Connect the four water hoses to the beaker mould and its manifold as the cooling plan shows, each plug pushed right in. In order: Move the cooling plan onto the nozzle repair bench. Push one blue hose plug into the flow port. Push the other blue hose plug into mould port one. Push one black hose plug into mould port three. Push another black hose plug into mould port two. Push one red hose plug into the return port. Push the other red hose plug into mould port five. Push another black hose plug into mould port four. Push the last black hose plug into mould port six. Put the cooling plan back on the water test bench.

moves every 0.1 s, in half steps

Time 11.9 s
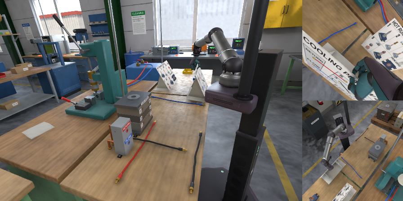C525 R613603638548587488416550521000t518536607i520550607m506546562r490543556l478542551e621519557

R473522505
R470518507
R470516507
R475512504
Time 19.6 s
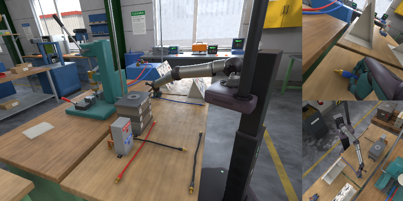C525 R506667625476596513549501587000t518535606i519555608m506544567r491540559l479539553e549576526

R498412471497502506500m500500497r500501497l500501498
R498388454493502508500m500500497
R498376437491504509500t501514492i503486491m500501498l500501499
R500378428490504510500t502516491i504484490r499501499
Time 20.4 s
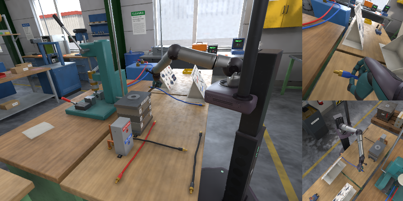C525 R505632605465594505551514585000t518535606i519554608m506545563r490542556l478542551e543535508

R502400399486500512500
R504406393487498514500
R505412386485496515500
R506420381484496513500
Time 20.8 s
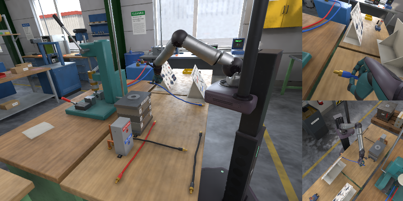C525 R505617588458591498548524584000t518535606i519554608m506545563r490542556l478542551e549515497

R507428378484494513500
R510436374484494513500
R510444370484492513500
R511452367483492511500
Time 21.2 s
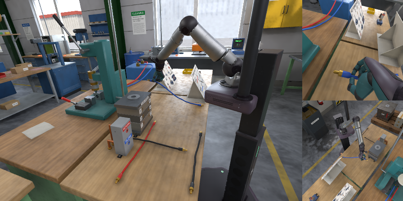C525 R505607570452587490544533583000t518535606i519554608m506545563r490542556l478542551e559500487

R511460365485492510500i505478484
R510468363485492510500
R512478362484490509500
R511486360484490509500
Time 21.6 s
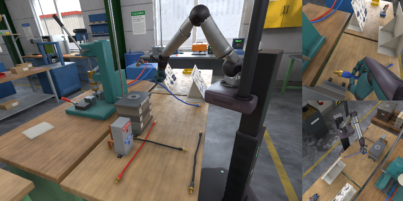C525 R506600544447583480537544582000t518535606i519554608m506545563r490542556l478542551e570490478

R511496360483492507500
R509508361483492507500
R509520361482494505500
R506534363484496504500
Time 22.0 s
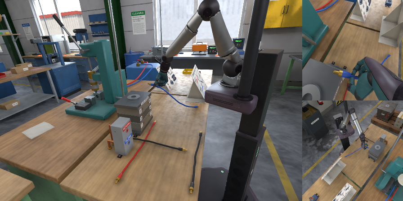C525 R507600523445579471532551579000t518535606i519554608m506545563r490542556l478542551e578485471

R502546368487496500500
R497558372488498499500
R491568378492500498500
R488576380495500496500
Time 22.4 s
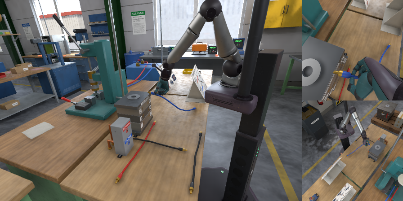C525 R507609499446576464531558576000t518535606i519554608m506545563r490542556l478542551e576487464

R482580382496500493500
R478580383498500492500
R473578383501502493500t502519489i504481488m500500499r500501499l500500499
R472576384504502491500t501516491i503484490
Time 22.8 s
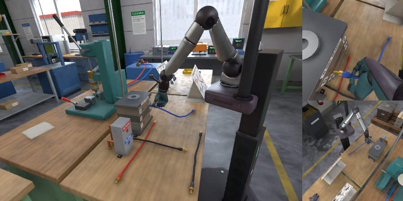C525 R503623479449578464534557575000t518535606i519554608m506545563r490543556l478542551e569496452

R468572381507500492500t501512494i503487493
R466570382506500490500t501511494i502488493
R464568381507500492500t501512494
R464568381508500489500t501514492i503486491
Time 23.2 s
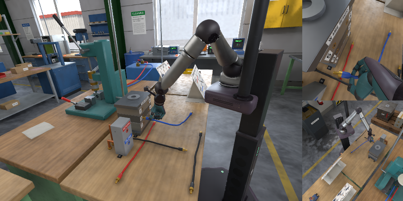C525 R498634462452581466536553576001t518534607i519555609m506545562r490543555l478542550e566511434

R461568380509500491500t502517490i503484489l501500501e502612406
R457566382510498490500t501513494i502488493
R453564382509498491500t501512494i502488493
R453558396509498491500
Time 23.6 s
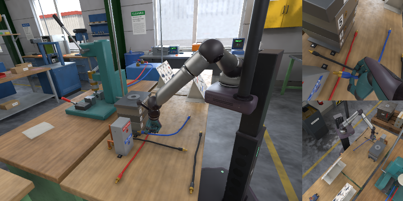C525 R490646441458586471539546580001t518534607i519555608m506545562r490543555l478542551e566529420

R456548414507500492500
R465534439506500494500t501515492i502486491m500500501
R472520465503500496500t501517491i502484490
R482510483t502519489i503482488
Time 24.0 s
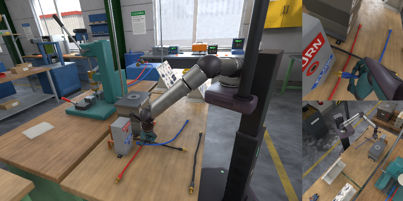C525 R483654429462589475541541581001t518534607i519554608m506545563r490543555l478542551e564542417

Rt502521487i504481486
Rt503523485i505479484
Ri505478484
Rt503523485
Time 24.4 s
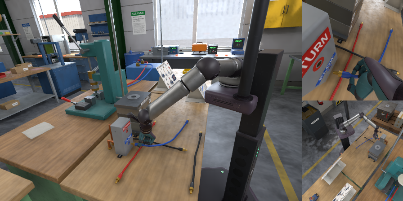C525 R482654428462589474541541581000t518534606i519554608m506545563r490543555l478542551e563543417

hold
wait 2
R496498502501508497500
R493498504499514494500
R491496505497520490500
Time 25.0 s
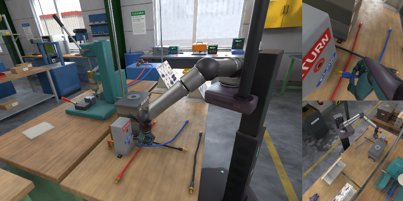C525 R482654428462589476544540580000t518535606i519554608m506545563r490543555l478542551e562544418

R489496506495520491500
R489498506
R488498507498508496500
R489498506
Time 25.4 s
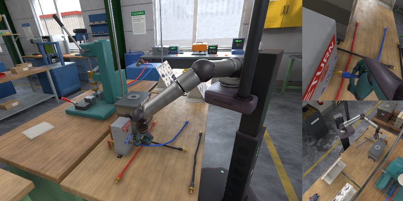C525 R479654429464590477553540575000t518535606i519554608m506545563r490543555l478542551e559546421

R491498505
R491498505t502520488i504481487m500500499
R491498505t501515492i503485491m500501498r500501499l500501499
Rt501512494i502488493
